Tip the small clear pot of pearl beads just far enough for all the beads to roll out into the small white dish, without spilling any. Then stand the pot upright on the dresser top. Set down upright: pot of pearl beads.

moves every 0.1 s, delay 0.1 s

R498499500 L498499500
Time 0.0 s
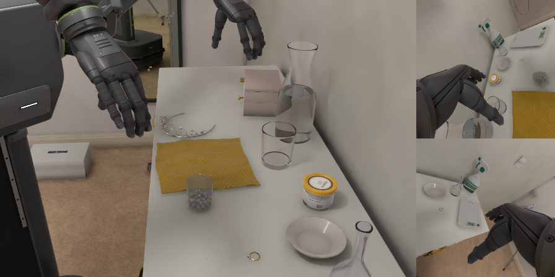C530 R471569387500600500571500429081t513490603i518589604m503590605r489590602l476588586e395501360 L514570464500600500429500571081t513510603i518411604m503411605r489410602l476412586e460546541

L499500499
L503504495497498500500
L510512489493495501500
R499500500 L517522482487492503500e507498497
L523533476482489504500e510496495
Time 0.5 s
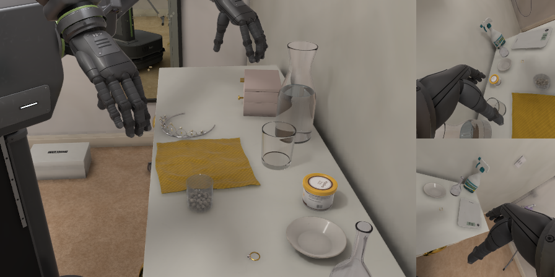C530 R471569387500600500571500429081t513490603i518589604m503590605r489590602l476588586e395501360 L516572461499600496428502569081t513510603i518411604m503411605r489410602l476412586e460546541

L526544472477486506500e512497495
L524553470472485508500e514497494
L517560471469485510500e515498494
L505564475467486513500e515499493
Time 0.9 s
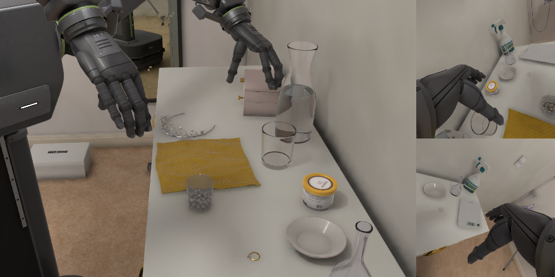C530 R471569387500600500571500429081t513490603i518589604m503590605r489590602l476588586e396501360 L524586452494596471418512556081t513510603i518411604m503410605r489410602l476412586e464545539

L492565481465488515500e515500493
L478561487465491518500e513501493
L466554494466493520500e513501494
L458544501469496522500e511502495
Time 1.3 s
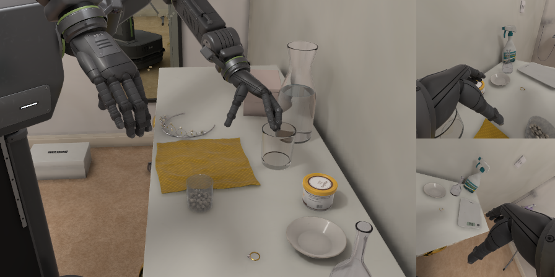C530 R471569387500600500571500429081t513490603i518589604m503590605r489590602l476588586e396501360 L522605444485577438410515540081t513510603i518411604m503410605r489410602l476412586e469545537

L455533505472498522500
L457523507476499520500
L464515507482500516500
L475508506488500511500
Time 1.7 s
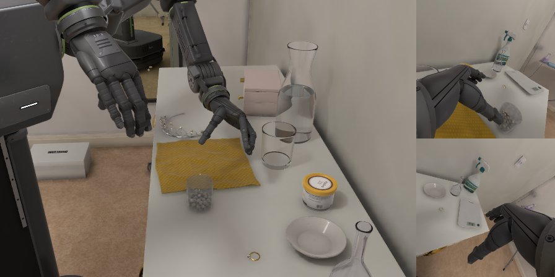C530 R471569387500600500571500429081t513490603i518589604m503590605r489590602l476588586e395501360 L509615445472549418406504534081t513510603i518411604m503410605r489410602l476412586e472545536

L485503504
hold
L497500500
hold
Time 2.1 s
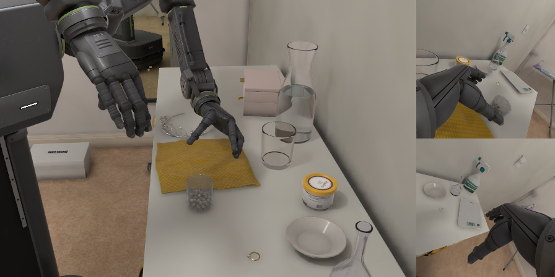C530 R471569387500600500571500429081t513490603i518589604m503590605r489590602l476588586e396501360 L504616446469541414406500534081t513510603i518411604m503410605r489410602l476412586e473545535

hold
hold
hold
L498499500
L497498500
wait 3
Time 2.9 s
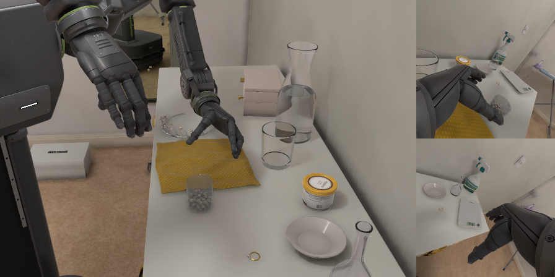C530 R471569387500600500571500429081t513490603i518589604m503590605r489590602l476588586e396501360 L504616446469541414406500534081t513510603i518411604m503410605r489410602l476412586e473545535

hold
L498502497
L496506493
L494513487
L492519481
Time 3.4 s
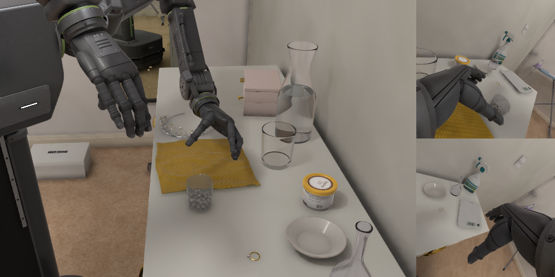C530 R471569387500600500571500429081t513490603i518589604m503590605r489590602l476588586e396501360 L503617446469541414406500534081t513510603i518411604m503410605r489410602l476412586e474546535

L490524477
L489525474
L489525474
L489522476
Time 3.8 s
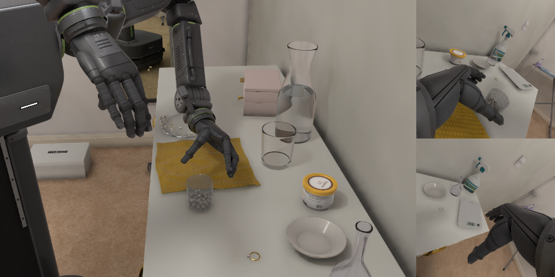C530 R471569387500600500571500429081t513490603i518589604m503590605r489590602l476588586e396501360 L501625438469540414406500534081t513510603i518411604m503410605r489410602l476412586e480553532

L490519479
L492515483
L494511487
L496507492
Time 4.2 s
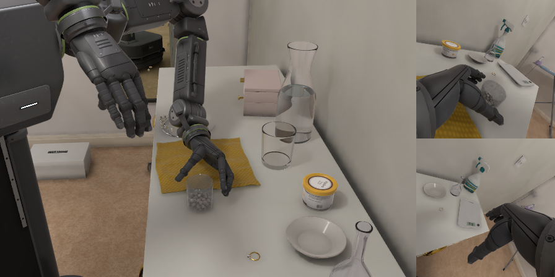C530 R471569387500600500571500429081t513490603i518589604m503590605r489590602l476588586e396501360 L498631431469541414406500534081t513510603i518411604m503410605r489410602l476412586e487560527

L497503495
hold
hold
hold
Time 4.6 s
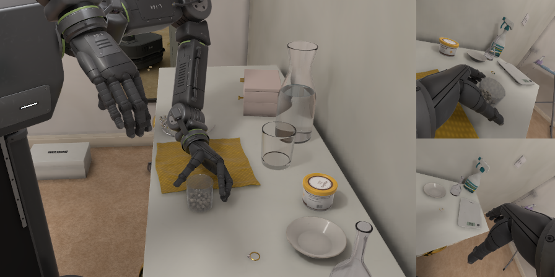C530 R471569387500600500571500429081t513490603i518589604m503590605r489590602l476588586e396501360 L497632430469541414406500534081t513510603i518411604m503410605r489410602l476412586e489562525

hold
Lt500496501i500505501m500505500r500505500l500503502
hold
Li500505501m500505500r500505500l500503502
Lt500493500i500505500m500505500r500505500l500504502
Lt500494500i500505500m500505500r500505500
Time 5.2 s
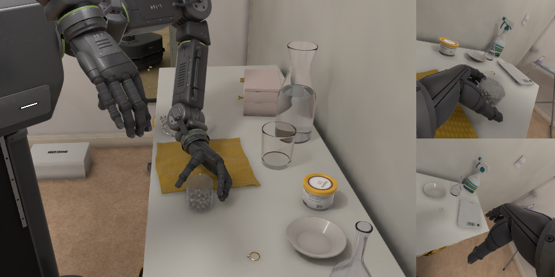C530 R471569387500600500571500429081t513490603i518589604m503590605r489590602l476588586e396501360 L497632430469541414406500534078t513506604i518416605m503416605r490415602l476415588e489562525

Lt500495500i500504500m500505500r500505500l500503502
Lt500495500i500504500m500505500r500505500
Lt500494500i500505500m500505500r500505500l501503501
Lm500505500r500505500l501505502
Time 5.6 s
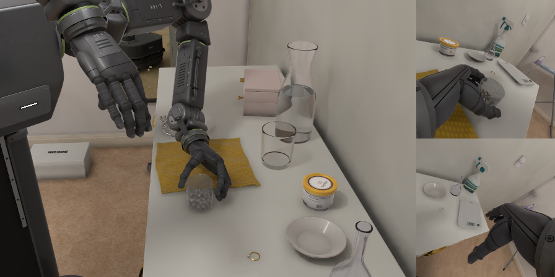C530 R471569387500600500571500429081t513490603i518589604m503590605r489590602l476588586e396501360 L497632430469541414406500534065t513499604i518422605m503422605r490422602l476420590e489562525

Lt500495500i500504500m500505500r500505500l500505502
Lt500495500i500505500m500505500r500505500l500505501
Lt500495500m500505500r500505500l500505500
Lt500495500i500505500m500505500r500505500l500504500
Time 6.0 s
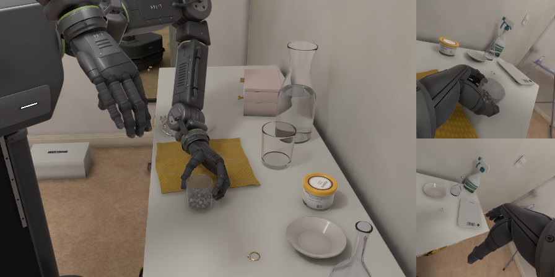C530 R471569387500600500571500429081t513490603i518589604m503590605r489590602l476588586e396501360 L497632430469541414406500534054t513494604i518427605m503427605r490427602l477426592e489562525

Lt500501500i500499500m500505500r500505500l500504500
Lt500496500i500502500m500501500
Lt500489500i500504500m500501500l500502500
Lt501482499i500508500m500501500
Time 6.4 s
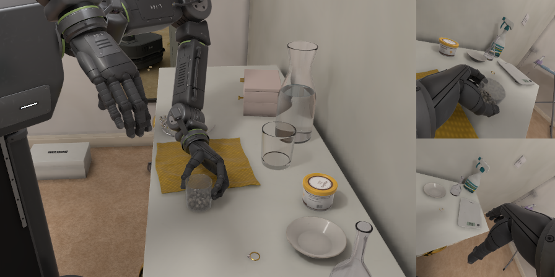C530 R471569387500600500571500429081t513490603i518589604m503590605r489590602l476588586e396501360 L497632430469541414406500534052t513494604i518429605m503430605r490432602l477432592e489562525

Lm500503499r500502500
L499497500t500484498i500509499m500505499l500501500
L499492500
L502484498501500498500
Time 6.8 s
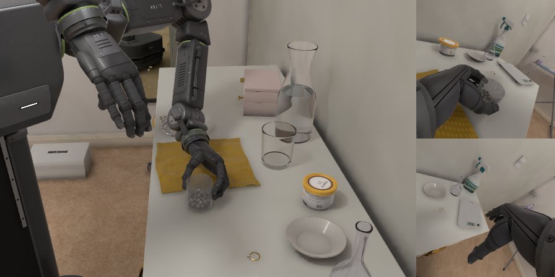C530 R471569387500600500571500429081t513490603i518589604m503590605r489590602l476588586e396501360 L498632430469541414406500534049t513491605i518429605m503429605r489432602l477432592e489562525

L507474496503500495500
L514470493505499490500
L521472489508499486500
L527478486510499482500
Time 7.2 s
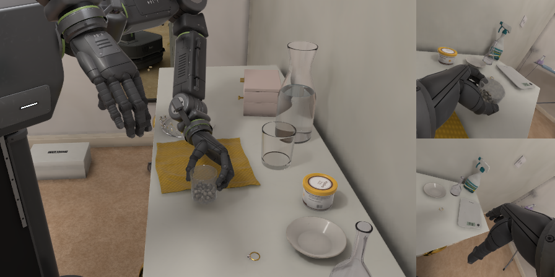C530 R471569387500600500571500429081t513490603i518589604m503590605r489590602l476588586e396501360 L501625428472546416406504534049t513491605i518430605m503430605r489432602l477433592e486559528

L531484483511499480500
L534489481511499479500
L537492480512498479500
L540495479512498479500
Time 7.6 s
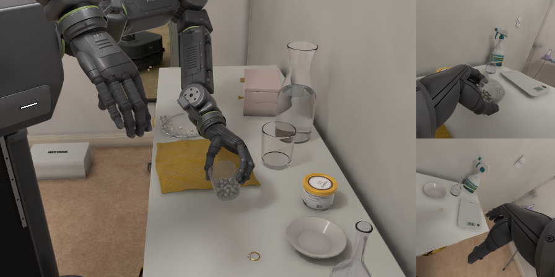C530 R471569387500600500571500429081t513490603i518589604m503590605r489590602l476588586e396501360 L510621424482558421408518534049t513491605i518430605m503430605r489432602l477433592e487559527

L543497478512498479500
L546499477512498479500
L548500476512498478500
L551501475512497478500
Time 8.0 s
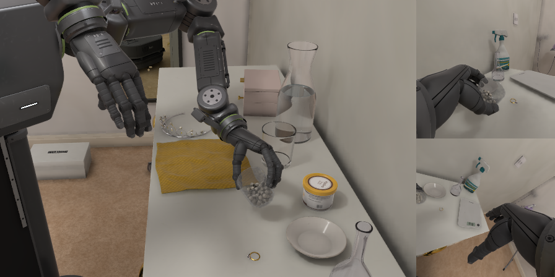C530 R471569387500600500571500429081t513490603i518589604m503590605r489590602l476588586e396501360 L526621416500571430414536536049t513491605i518430605m503430605r489432602l477433592e493563521

L552502474512497479500e523519467
L553504473511498479500e523516465
L553505473511498480500
L551505474510498481500
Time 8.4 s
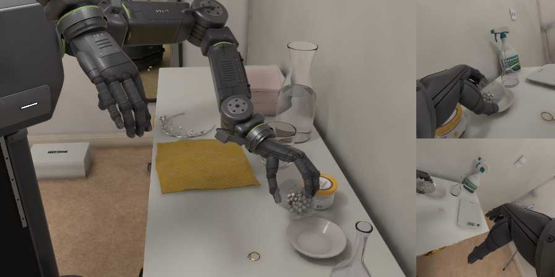C530 R471569387500600500571500429081t513490603i518589604m503590605r489590602l476588586e395501360 L543622408518577439423550540049t513491605i518430605m503430605r489432602l477433592e499568512

L547505476510498483500
L538504481508498486500
L528503486506499490500
L517501492503499493500
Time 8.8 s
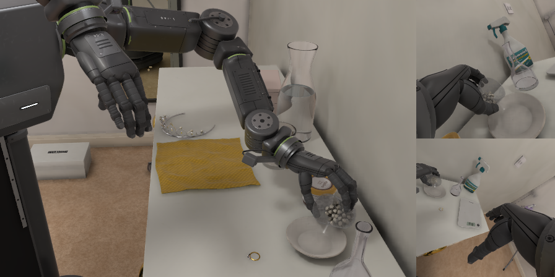C530 R471569386500600500571500429081t513490603i518589604m503590605r489590602l476588586e395501360 L558624401533579447432558544049t513491605i518430605m503430605r489432602l477433592e505572501

L508500496
hold
hold
hold
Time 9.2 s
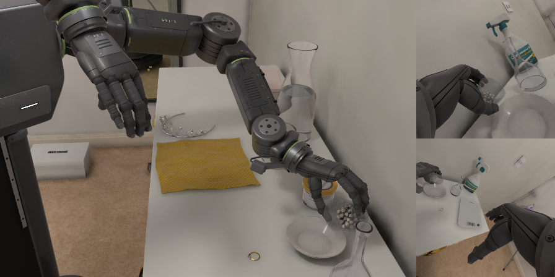C530 R471569387500600500571500429081t513490603i518589604m503590605r489590602l476588586e395501360 L562624400536578449434560545049t513491605i518430605m503430605r489432602l477433592e506574497

hold
hold
L498500499502500497500
L497501499505500493500t499484498
L496503498508500488500
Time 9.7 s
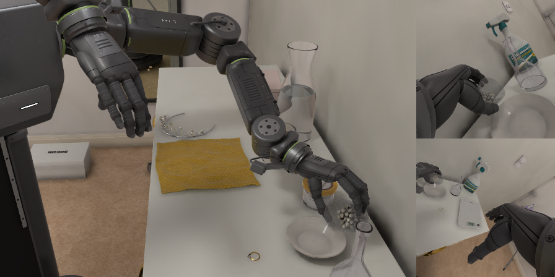C530 R471569387500600500571500429081t513490603i518589604m503590605r489590602l476588586e395501360 L562625400538578450435561545049t513491605i518430605m503430605r489432602l477433592e506574497

L495504498509500484500
L494503497511500481500
L493501497512500479500
L493498496512500479500
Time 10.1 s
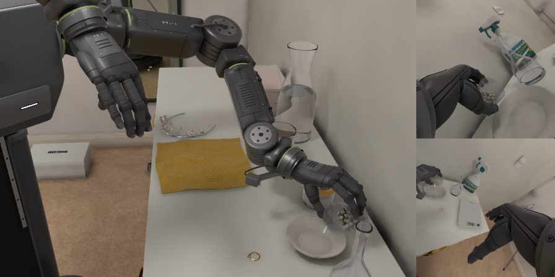C530 R471569387500600500571500429081t513490603i518589604m503590605r489590602l476588586e395501360 L561626399548576456444565551049t512491605i518430605m503430605r489432602l477433592e507575495

L493497497512500480500
L493497497510500482500
L494497497509500485500
L495498498507500487500
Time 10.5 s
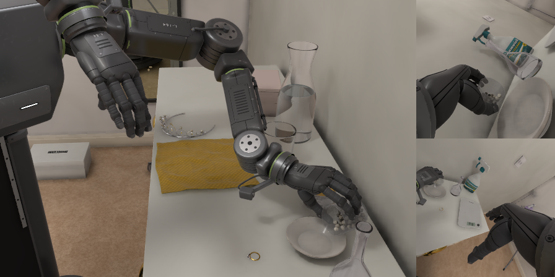C530 R471569387500600500571500429081t513490603i518589604m503590605r489590602l476588586e395501360 L560625399565568465459569559049t512491605i518430605m503430605r489432602l477433592e507576493

L497498499506500490500
L500498501505500492500
L502498503504500494500t501483498l500501500
L504498505503500495500
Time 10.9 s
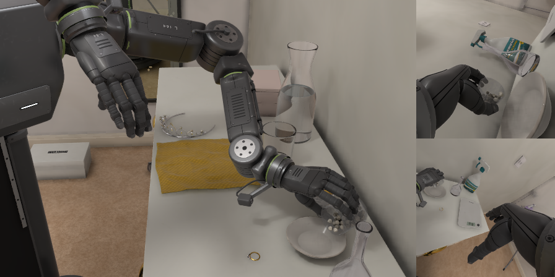C530 R471569387500600500571500429081t513490603i518589604m503590605r489590602l476588586e395501360 L560625398573561470468569565049t513491605i518430605m503430605r489432602l477433592e507577492

L504499508502500496500
L503499511502500496500
L501498513502500496500
L498498513502500496500
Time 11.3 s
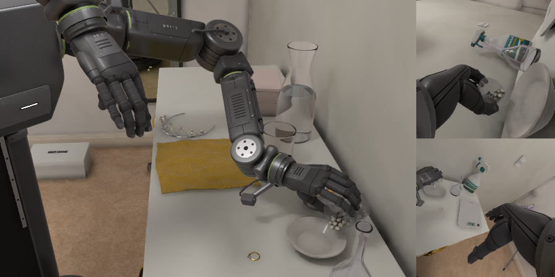C530 R471569387500600500571500429081t513490603i518589604m503590605r489590602l476588586e395501360 L561624401576559472472569567049t513491605i518430605m503430605r489432602l477434592e507577493

L494498513502500496500
L491498511502500497500
L489499510502500497500
L487499507502500497500
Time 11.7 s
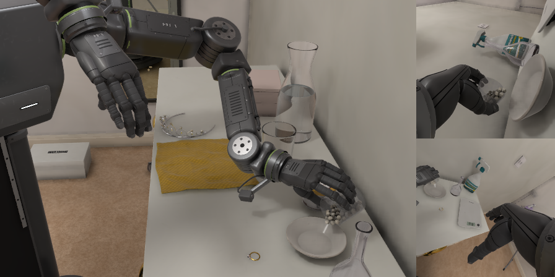C530 R471569387500600500571500429081t513490603i518589604m503590605r489590602l476588586e395501360 L560624405578556473474568568049t513491605i518430605m503430605r489432602l477434592e506576496

L485499505502500496500
L484499501502500496500
L484498498502500496500
L484498494502500497500
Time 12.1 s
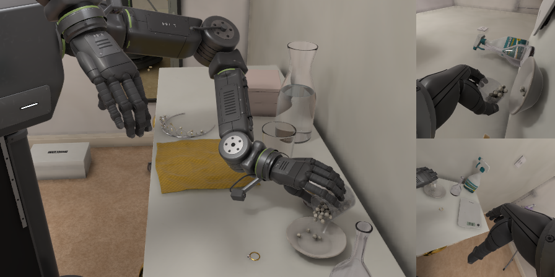C530 R471569387500600500571500429081t513490603i518589604m503590605r489590602l476588586e395501360 L556624406580554474477568570049t513491605i518430605m503430605r489432602l477434592e505576498

L486499491502500497500
L488499489502500497500
L491499487502500496500
L494499486502500496500
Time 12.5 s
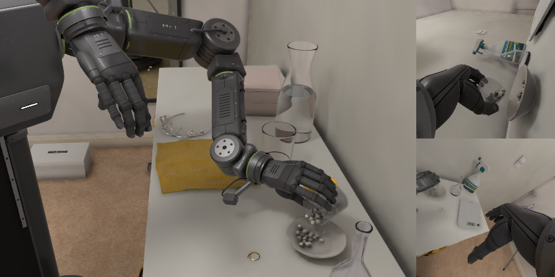C530 R471569387500600500571500429081t513490603i518589604m503590605r489590602l476588586e395501360 L552624404582552475479567571049t513491605i518430605m503430605r489432602l477434592e506577497

L497499485502500495500e505503484
L500499486503500496500
L503498487503500495500
L507499489503500496500
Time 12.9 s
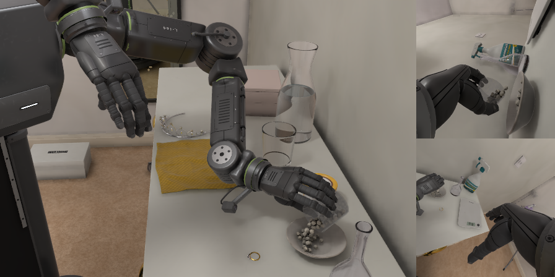C530 R471569387500600500571500429081t513490603i518589604m503590605r489590602l476588586e395501360 L551624399585548477482566573049t513491605i518430605m503430605r489432602l477434592e507579492

L509499491502500495500
L510499494503500495500
L510499497503500495500
L510499502503500495500
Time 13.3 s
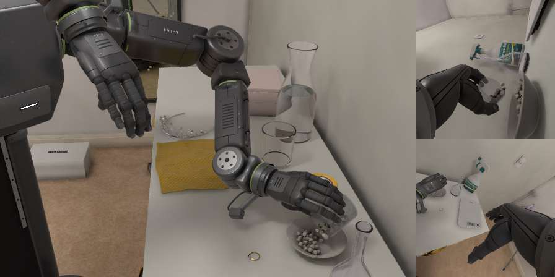C530 R471569387500600500571500429081t513490603i518589604m503590605r489590602l476588586e395501360 L555624397587544478486565575049t513491605i518430605m503430605r489432602l477434592e508579489

L509499505503500495500
L508498507502500495500
L506498509502500496500
L504497510502500497500
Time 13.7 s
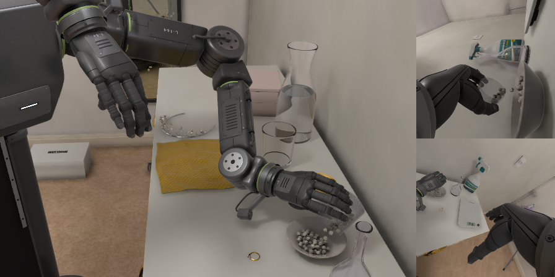C530 R471569387500600500571500429081t513490603i518589604m503590605r489590602l476588586e395501360 L558624398589540479489563577049t513491605i518430605m503430605r489432602l477434592e508579488

L502497509
L500497506501500498500
L499498503
hold
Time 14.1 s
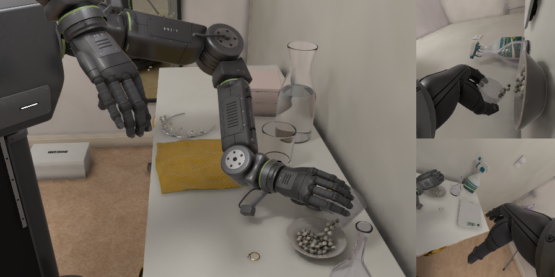C530 R471569387500600500571500429081t513490603i518589604m503590605r489590602l476588586e395501360 L559623400590539480490562578049t513491605i518430605m503430605r489432602l477434592e508579490

hold
hold
hold
hold
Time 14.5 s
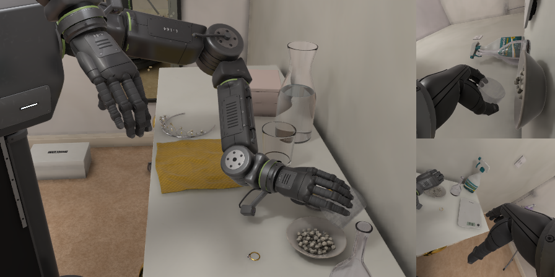C530 R471569387500600500571500429081t513490603i518589604m503590605r489590602l476588586e395501360 L559623401590538480491562578049t513491605i518430605m503430605r489432602l477434592e507579491

hold
hold
hold
L495498502499500503500
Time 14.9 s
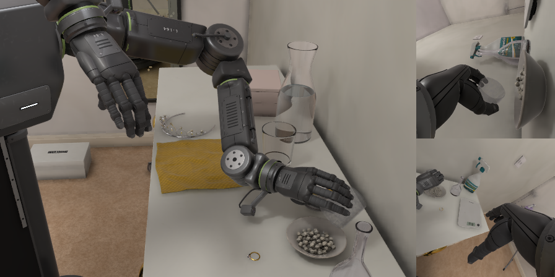C530 R471569387500600500571500429081t513490603i518589604m503590605r489590602l476588586e395501360 L559623401590538480491562578049t513491605i518430605m503430605r489432602l477434592e507579491

L490496505497500506500
L481494509494500511500
L473493513491500516500
L467493515489501519500
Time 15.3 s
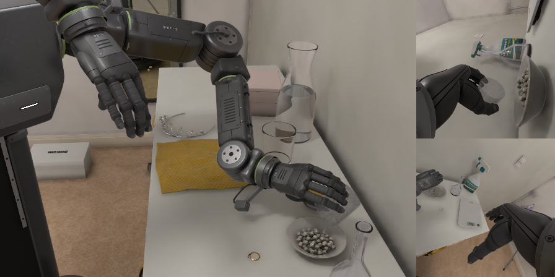C530 R471569387500600500571500429081t513490603i518589604m503590605r489590602l476588586e395501360 L557622402588542479487564576049t513491605i518430605m503430605r489432602l477434592e507578493

L465493517488501521500
L465493517488501522500
L465494517488501523500
L466494516488501523500
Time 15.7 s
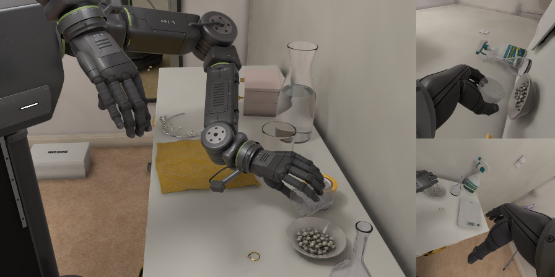C530 R471569387500600500571500429081t513490603i518589604m503590605r489590602l476588586e395501360 L545621407575560471471568567049t513491605i518430605m503430605r489432602l477434592e504575501

L467495516487500523500
L468495516487500523500
L469496516487500523500
L470497515488501523500
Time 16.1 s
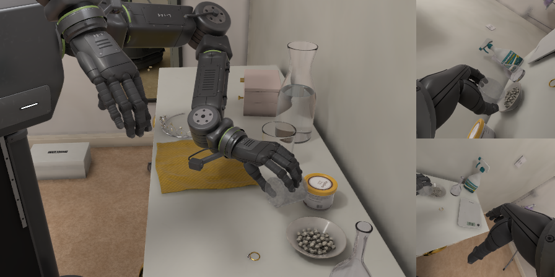C530 R471569387500600500571500429081t513490603i518589604m503590605r489590602l476588586e395501360 L534620412558572462454567558049t513491605i518430605m503430605r489432602l477434592e501571509

L471497515488501523500
L472498514488501523500
L472498514488501523500
L473499514488501523500
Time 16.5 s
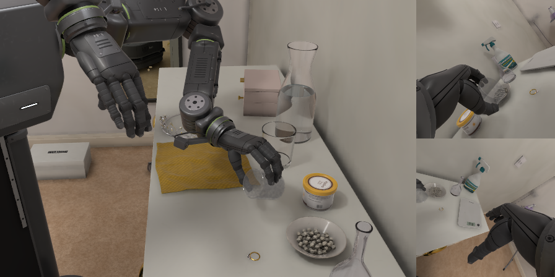C530 R471569387500600500571500429081t513490603i518589604m503590605r489590602l476588586e395501360 L526620416541578453440562551049t513491605i518430605m503430605r489432602l477434592e496567517

L474499514488501523500
L475500513487501523500
L476501513487500523500
L476502512487500523500
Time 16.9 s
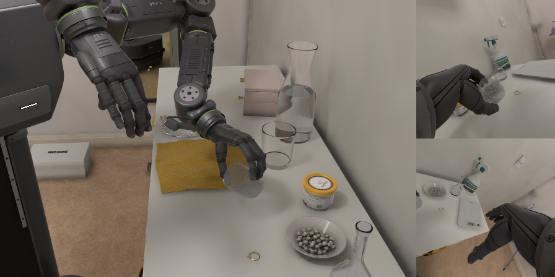C530 R471569387500600500571500429081t513490603i518589604m503590605r489590602l476588586e395501360 L516620421517579441424549543049t513491605i518430605m503430605r489432602l477434592e491562523

L477503512488501523500
L478503511488501523500
L479504511488501523500e487496512
L480506511488501523500
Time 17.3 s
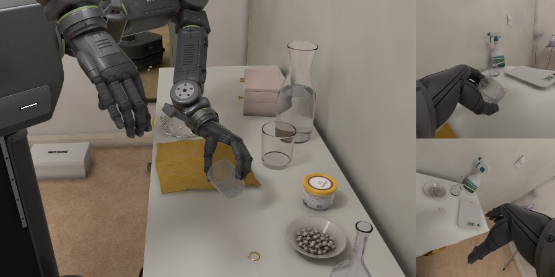C530 R471569387500600500571500429081t513490603i518589604m503590605r489590602l476588586e395501360 L510620424500573431415536538049t513491605i518430605m503430605r489432602l477434592e487559527

L481507511488501523500
L482509510488501523500
L482512509488500523500
L484517508488500522500
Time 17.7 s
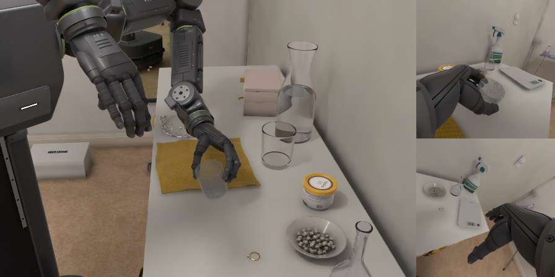C530 R471569387500600500571500429081t513490603i518589604m503590605r489590602l476588586e395501360 L503623427481559422408516535049t513491605i518430605m503430605r489432602l477434592e484559530

L485521508490500519500
L489522506493501514500
L492521504
L495516502
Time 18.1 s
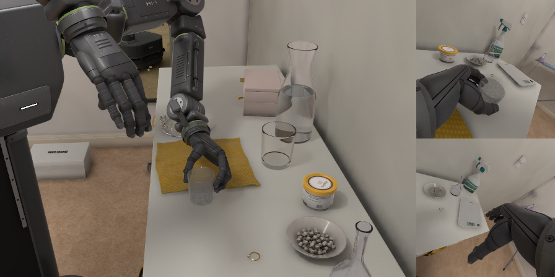C530 R471569387500600500571500429081t513490603i518589604m503590605r489590602l476588586e395501360 L498628429471547416406502534049t513491605i518430605m503430605r489432602l477434592e484561529

L497510500
L498505500
hold
hold
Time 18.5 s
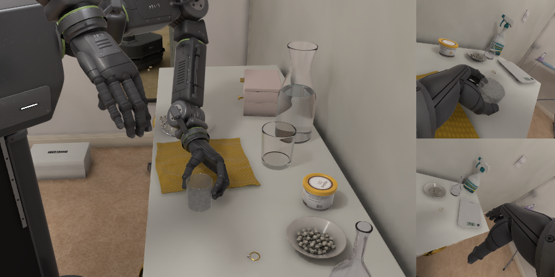C530 R471569387500600500571500429081t513490603i518589604m503590605r489590602l476588586e395501360 L497632430469545416406500535049t513491605i518430605m503430605r489432602l477434592e487562527

hold
L499500500t500491500i500505500m500503500r500501500
Lt500501500i499500500m500501500r500501500
L499501500i500499500m500499500r500499500l500499500
Lt500501500i500498500m500498500r500498500l500498500
Lt500501500i500497500m500497500r500497500l500497500
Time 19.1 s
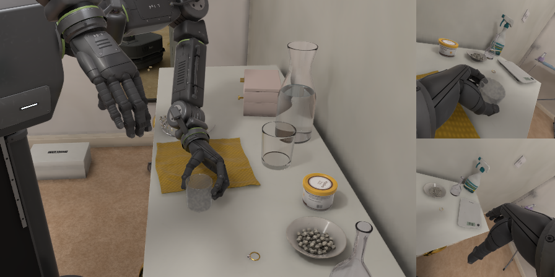C530 R471569387500600500571500429081t513490603i518589604m503590605r489590602l476588586e395501360 L497632430469545416406500535052t513493605i518429605m503429605r489432602l477434592e487562527

Lt500502500i500497500m500497500r500496500l500496500
Lt500508500i500492500m500492500r500490500l500488498
Lt500513500i500488500m500487500r500487500l500485496
L499497501t499515498i500486499m500485500r500486500l500485494
